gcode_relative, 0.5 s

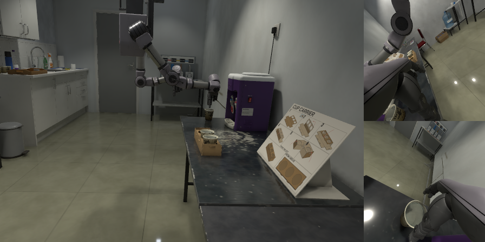R 564 2 868, 1 0 -100, 21 98 0, 96, tips 15 -10 124, 26 103 125, 5 103 125, -11 40 66, -27 38 59. L 301 82 923, 0 -14 -99, 3 99 -14, 71, tips 15 12 123, 26 -105 125, 5 -44 74, -11 -40 66, -27 -37 59. Base. Camera 140 -1762 1192, 12 96 -25, 99 -11 5

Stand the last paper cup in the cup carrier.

T1 G91 G1 X0.8 Y1.5 Z-39.7 A0.0 B0.0 C0.0 S60.4
T1 M100 (thumb) 0.2 16.5 -0.2
T1 M100 (index) -1.8 -16.5 0.0
T1 M100 (middle) 0.0 -17.1 0.0
T2 G91 G1 X0.0 Y0.0 Z0.0 A0.0 B0.0 C0.0 S71.5
